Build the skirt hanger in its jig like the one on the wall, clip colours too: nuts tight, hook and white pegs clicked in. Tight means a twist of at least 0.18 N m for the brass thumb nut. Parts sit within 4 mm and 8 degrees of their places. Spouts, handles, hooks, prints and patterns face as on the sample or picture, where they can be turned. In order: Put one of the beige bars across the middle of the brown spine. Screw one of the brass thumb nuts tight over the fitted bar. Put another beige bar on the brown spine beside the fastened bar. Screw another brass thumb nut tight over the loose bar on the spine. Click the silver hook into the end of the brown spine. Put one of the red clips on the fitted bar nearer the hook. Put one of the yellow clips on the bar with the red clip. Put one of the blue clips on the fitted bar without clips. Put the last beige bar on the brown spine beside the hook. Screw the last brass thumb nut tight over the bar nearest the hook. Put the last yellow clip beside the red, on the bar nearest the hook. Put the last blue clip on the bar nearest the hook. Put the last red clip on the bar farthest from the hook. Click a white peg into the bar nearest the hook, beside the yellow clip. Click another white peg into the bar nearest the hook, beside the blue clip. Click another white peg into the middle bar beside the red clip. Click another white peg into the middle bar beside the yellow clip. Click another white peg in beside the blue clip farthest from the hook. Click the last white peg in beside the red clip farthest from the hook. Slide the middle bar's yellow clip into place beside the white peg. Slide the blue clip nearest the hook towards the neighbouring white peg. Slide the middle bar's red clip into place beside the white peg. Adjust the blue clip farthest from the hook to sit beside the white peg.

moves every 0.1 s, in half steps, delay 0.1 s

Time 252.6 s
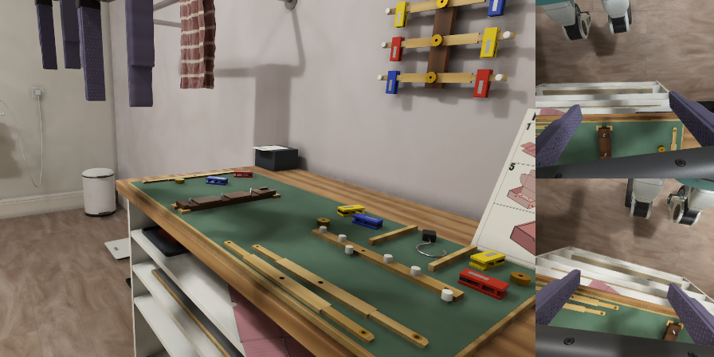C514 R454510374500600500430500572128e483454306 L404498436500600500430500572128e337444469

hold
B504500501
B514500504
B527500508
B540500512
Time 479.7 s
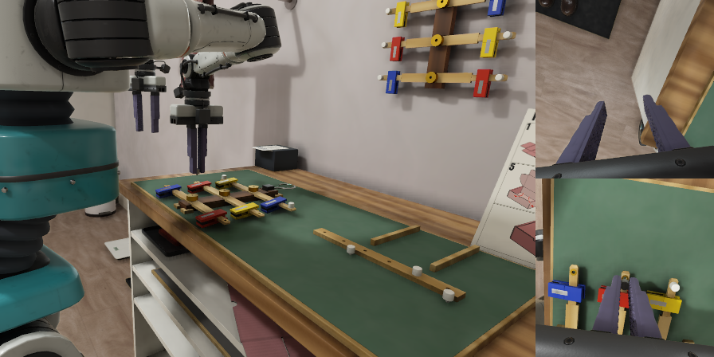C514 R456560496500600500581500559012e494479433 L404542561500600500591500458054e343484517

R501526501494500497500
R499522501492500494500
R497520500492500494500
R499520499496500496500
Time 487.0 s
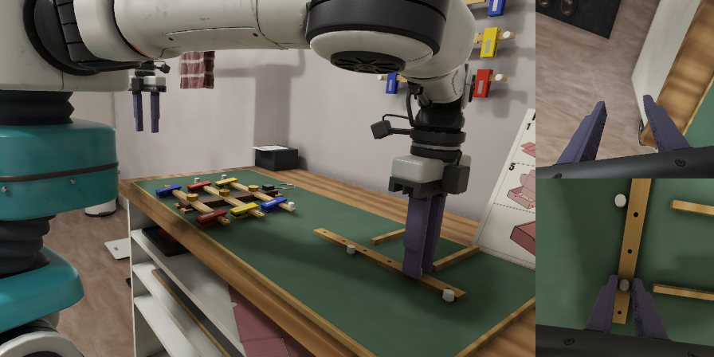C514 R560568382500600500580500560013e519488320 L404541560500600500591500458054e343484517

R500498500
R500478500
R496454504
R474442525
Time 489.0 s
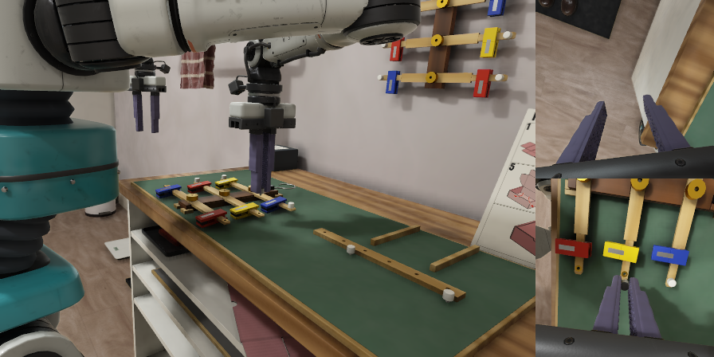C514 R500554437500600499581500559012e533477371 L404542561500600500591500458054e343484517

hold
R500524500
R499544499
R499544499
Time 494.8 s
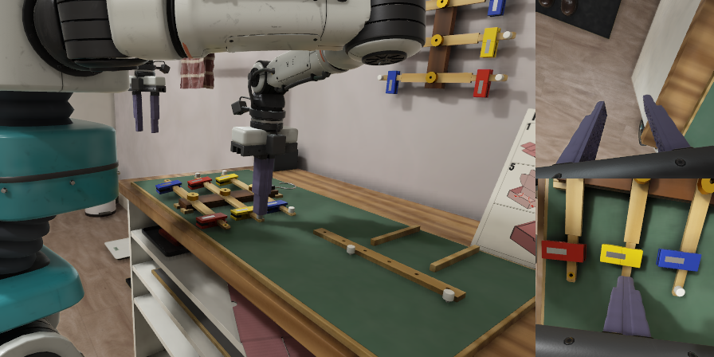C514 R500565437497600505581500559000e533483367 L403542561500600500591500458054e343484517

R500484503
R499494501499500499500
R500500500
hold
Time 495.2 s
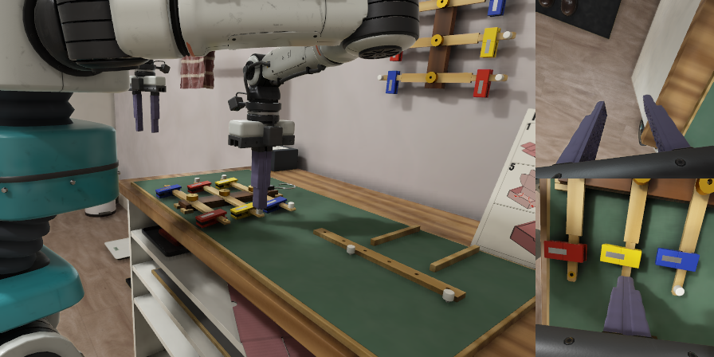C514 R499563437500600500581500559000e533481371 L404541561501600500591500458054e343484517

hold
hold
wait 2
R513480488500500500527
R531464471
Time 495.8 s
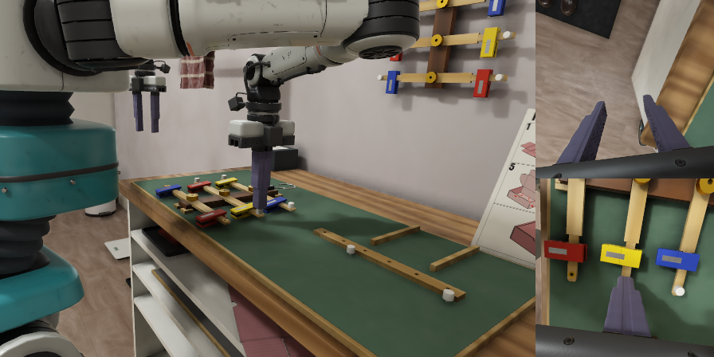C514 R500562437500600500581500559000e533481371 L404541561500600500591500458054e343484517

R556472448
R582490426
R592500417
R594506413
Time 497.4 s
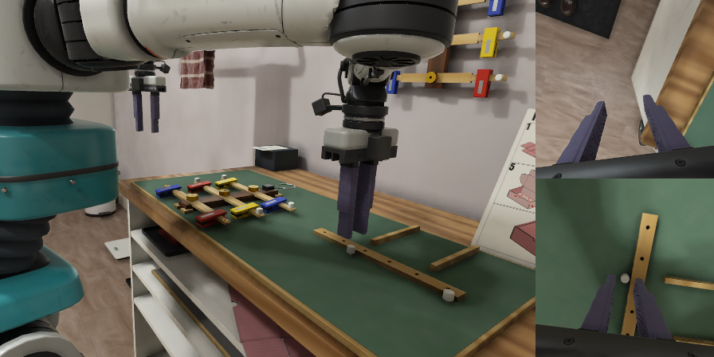C514 R539561401500600500580500560027e524487328 L404541560501600500591500458054e343484517

R501534501
R500518500
R499506499
hold
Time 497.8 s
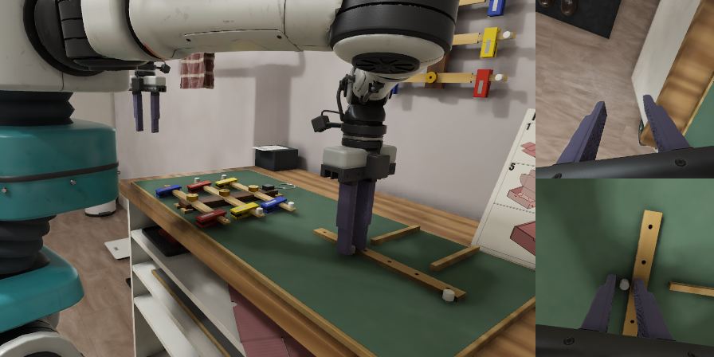C514 R539568401500600500580500560027e524487329 L404541560500600500591500458054e343484517

hold
R500500500500500500473
hold
hold
hold
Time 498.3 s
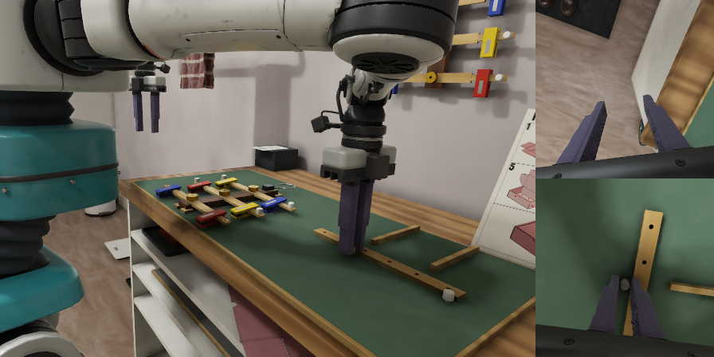C514 R539568401500600500580500560013e524487328 L404541560500600500591500458054e343484517

R501494501
R500472503
R493448507e500488503
R465438527e509480519 Le501496499
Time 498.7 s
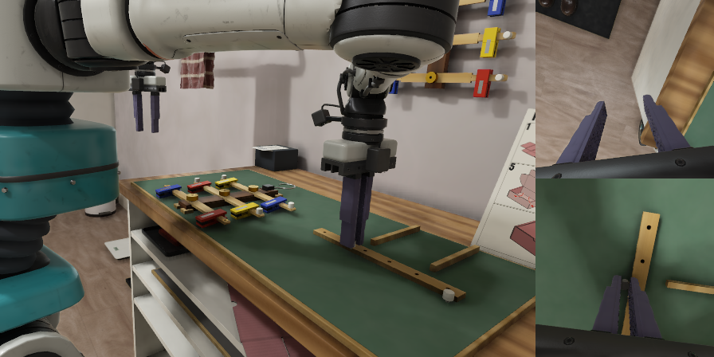C514 R539564401500600500580500560012e524487328 L404541560500600500591500458054e343484517

R437442553
R418464571
R407488579e531478583
R402500580
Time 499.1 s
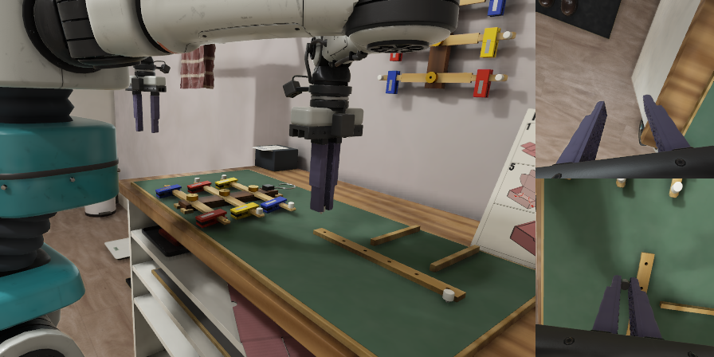C514 R525554414501600500580500560012e528483336 L403542560500600500591500458054e343484517

R404498582
R404500582
R404502582e506480620
R404500582
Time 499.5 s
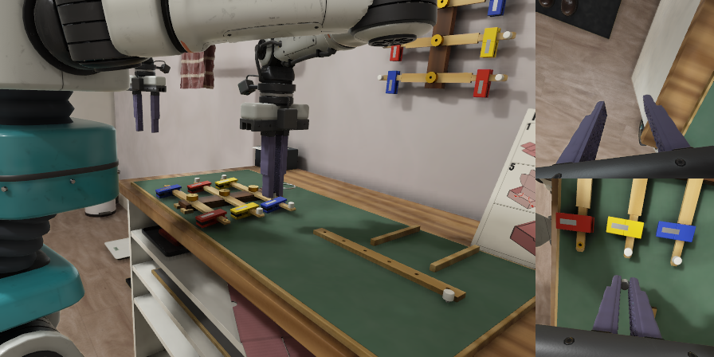C514 R503554431501600499580500560012e533479360 L404541560500600500591500458054e343484517

R404498582
R404500582
R404500582
R404500582e449490616
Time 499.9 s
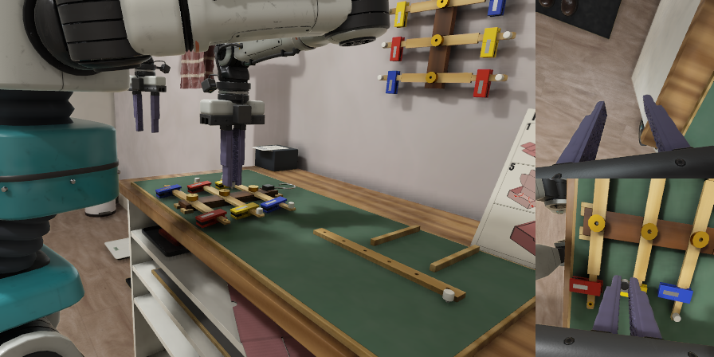C514 R482554449500600499580500560012e529476388 L404541560500600500591500458054e343484517

R404500582e438494613
R405498580e431498602
R405500580e425504595
R407500582
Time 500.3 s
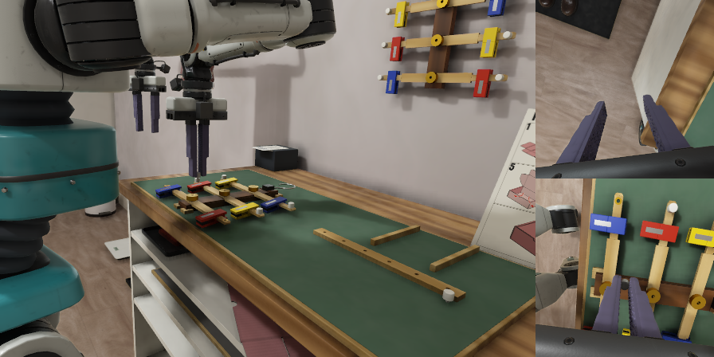C514 R463554465500600499580500560012e516475414 L404541561500600500591500458054e343484517

R410500576
R426500564
R447500546
R474500525
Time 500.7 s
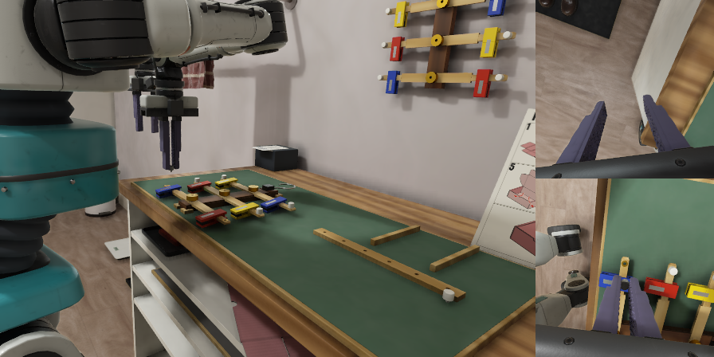C514 R442554482500600499580500560012e498477431 L403542561500600500591500458054e343484517

hold
hold
hold
hold
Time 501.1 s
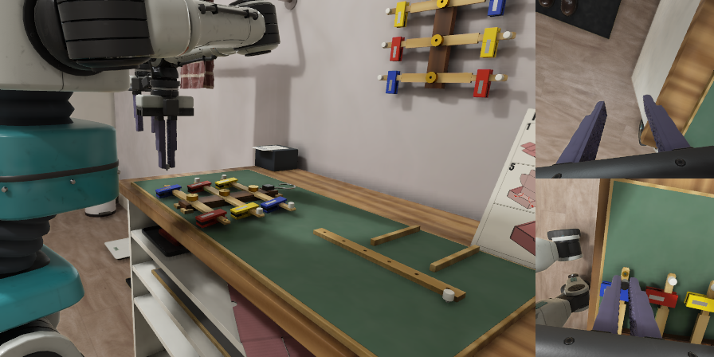C514 R440554484500600500580500560012e494477433 L404541560500600500591500458054e343484517

hold
R501524501
R501546501
R499544501
R500532500
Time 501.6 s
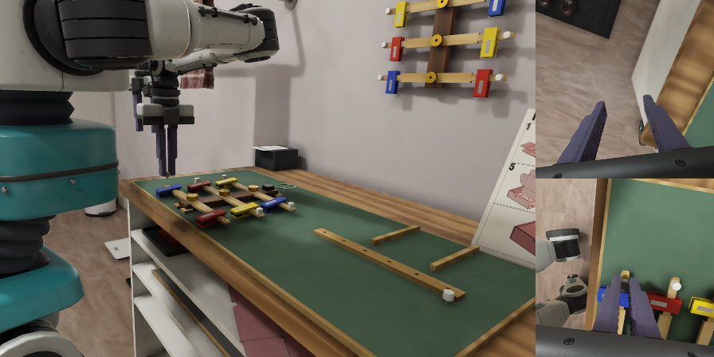C514 R440560484500600500580500560012e494480433 L404542561500600500591500458054e343484517

R499526501496500496500
R500522503492500494500
R499520501492500494500
R500520500494500497500
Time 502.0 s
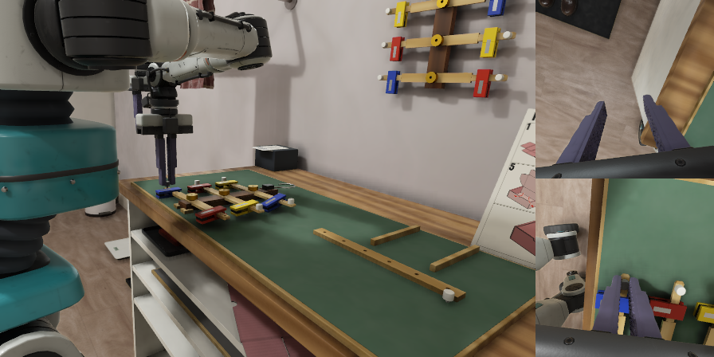C514 R439566484503600496580500560012e491483435 L403542561501600500591500458054e343484517

R501520499497500497500
R501524499
R501524499
hold
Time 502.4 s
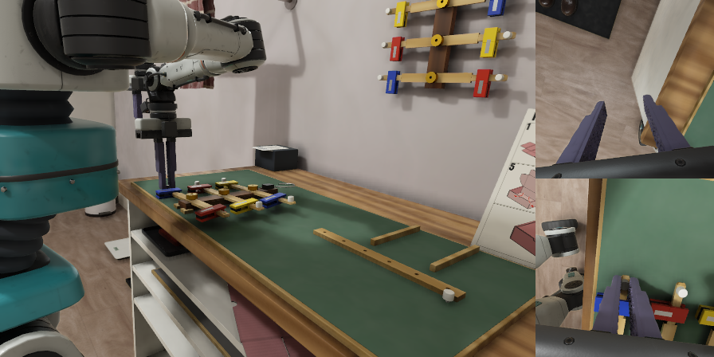C514 R439568484505600494580500560012e488484436 L403541560501600500591500458054e343484517

hold
hold
hold
R501506499501500501500
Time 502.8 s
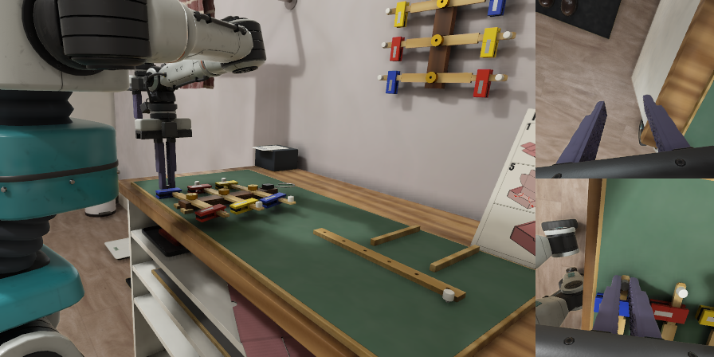C514 R439568484505600494580500560012e488485436 L403541560501600500591500458054e343484517

R501494499504500504500
R501486499507500507500
R501482499510500507500
R501488499
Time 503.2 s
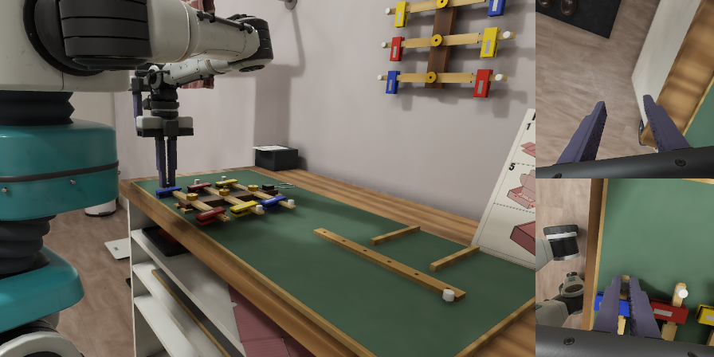C514 R440566484501600498580500560012e491484435 L404542560501600500591500458054e343484517

hold
hold
R500500500500500500500
hold
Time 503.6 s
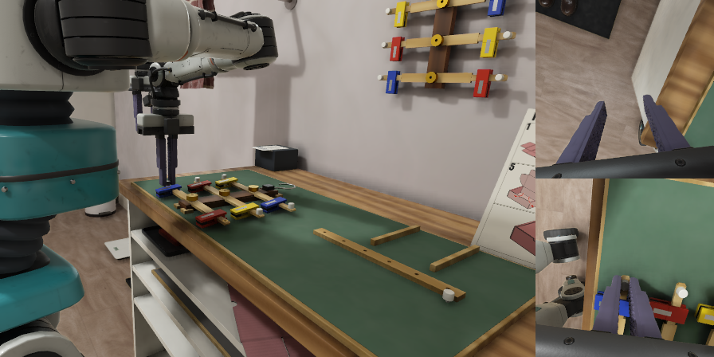C514 R440565484500600500580500560012e494483434 L404541561501600500591500458054e343484517

R500500500500500500515
hold
hold
hold
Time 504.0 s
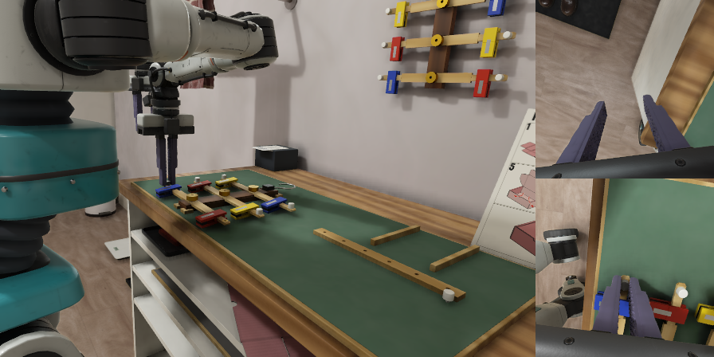C514 R440565484500600500580500560020e494483434 L404541560501600500591500458054e343484517

R501496499
R506478495
R516460485
R542460460
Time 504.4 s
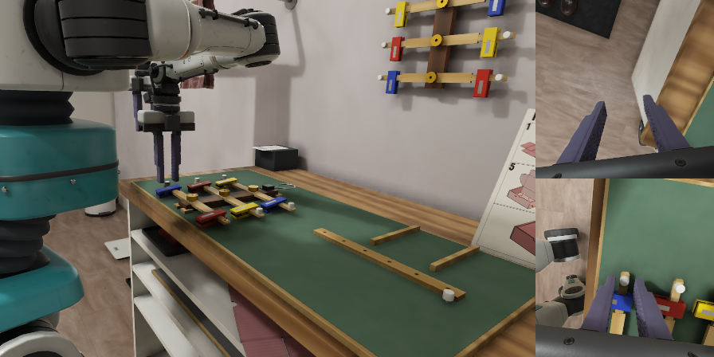C514 R441562483500600500580500560027e494482433 L404542561501600500591500458054e343484517

R569470436
R583484419
R588498415
R591504415
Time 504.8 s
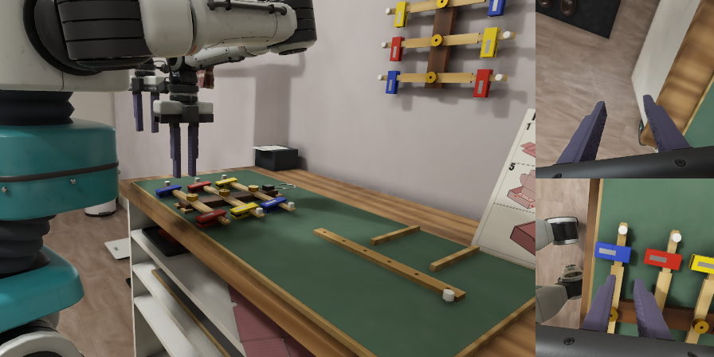C514 R456556469500600501580500560027e509477421 L404541560501600500591499458054e343484517

R591504415e568492400
R589504414
R591504413
R591502413
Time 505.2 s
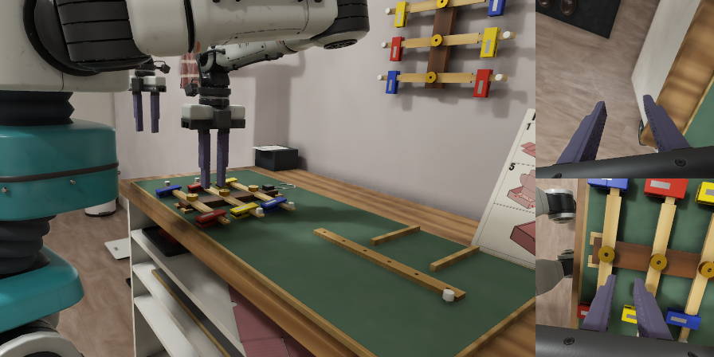C514 R476557450500600501580500560027e525476399 L404542560501600500591499458054e343484517

R589504414
R591504415e518508373
R591504415e506508371
R588504415e494512374
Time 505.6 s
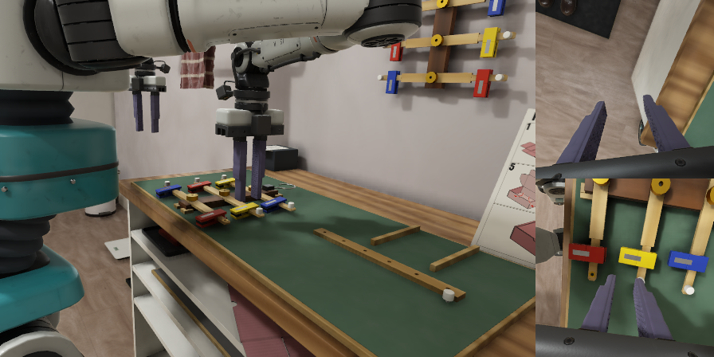C514 R494557434500600501580500560027e533478370 L404541560501600500591499458054e343484517

R588502415
R589502414
R591504415
R591502415
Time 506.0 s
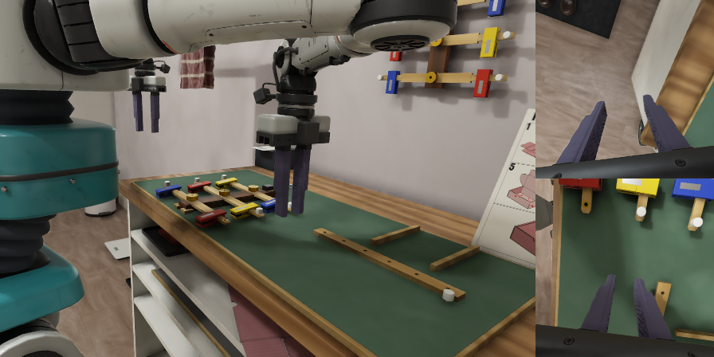C514 R516558413499600501580500560027e530482341 L404541560501600500591499458054e343484517

R591502415
R589504417
R588504415
R589502414
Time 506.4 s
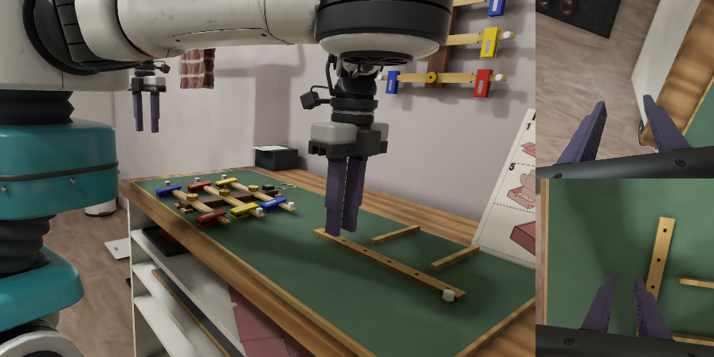C514 R536559394499600500580500560027e520487322 L404541560501600500591499458054e343484517

R589502417
R588502418e477512478
R585502421e486510485
R570502434e492508494
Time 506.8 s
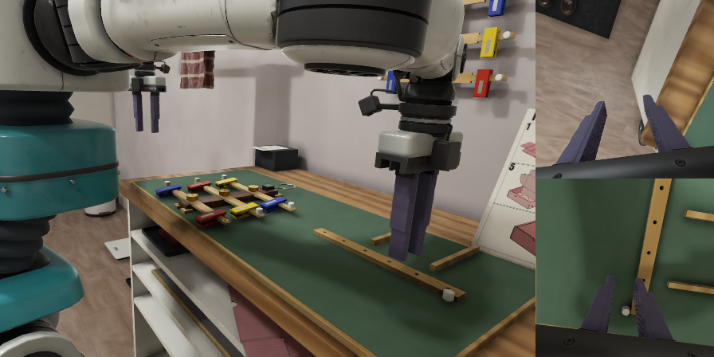C514 R555559375499600500580500560027e514489314 L404542560501600500591499458054e343484517

R553502451
R531500474
hold
hold
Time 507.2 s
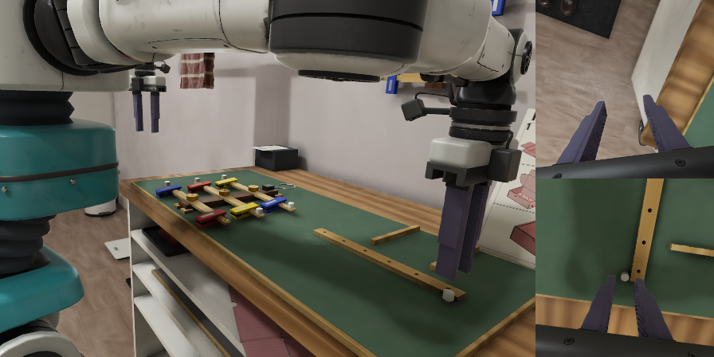C514 R565559367499600500580500560027e513490313 L404541560501600500591500458054e343484517

hold
hold
hold
R500520500
R500538500
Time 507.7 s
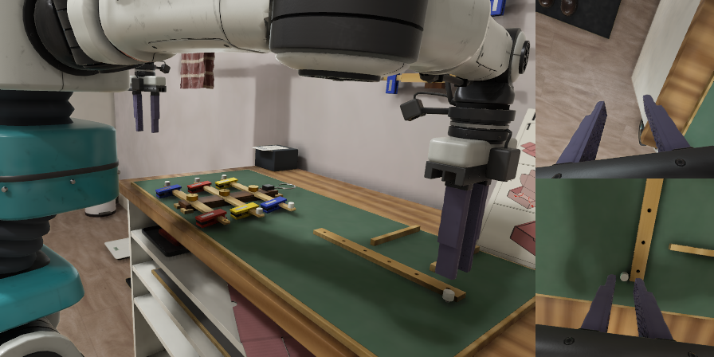C514 R565559367500600500580500560027e513490313 L404541560500600500591500458054e343484517

R499542499
R500534500
R500518500
hold
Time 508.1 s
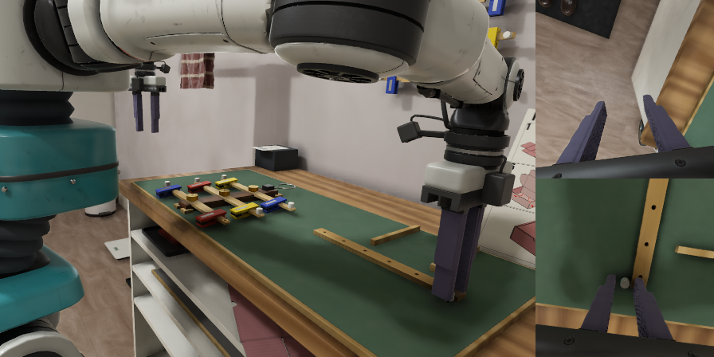C514 R565568367500600500580500560027e513490313 L404541560500600500591500458054e343484517

R500500500
hold
R500500500500500500473
hold
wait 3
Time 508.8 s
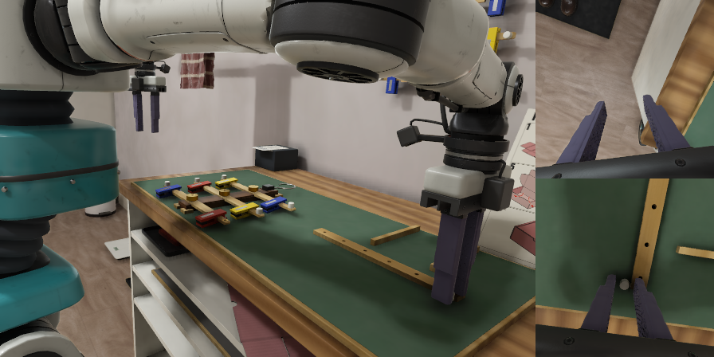C514 R565568367500600500580500560017e513490313 L404541560500600500591500458054e343484517

hold
R500496500
R499474501
R491450505
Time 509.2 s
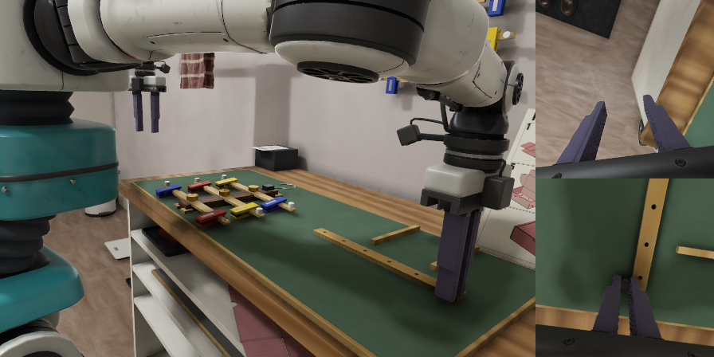C514 R565567367500600500580500560012e513490313 L404541560500600500591500458054e343484517

R465438524
R435442547
R414464564
R404486570
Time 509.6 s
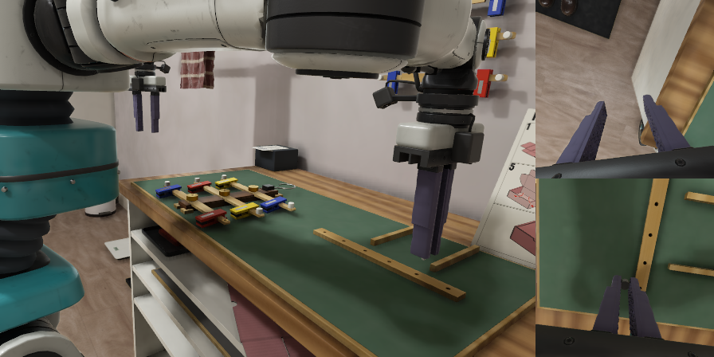C514 R557556372501600500580499560012e512490312 L404541560500600500591500458054e343484517

R400498572
R398500573
R398502576
R398502576
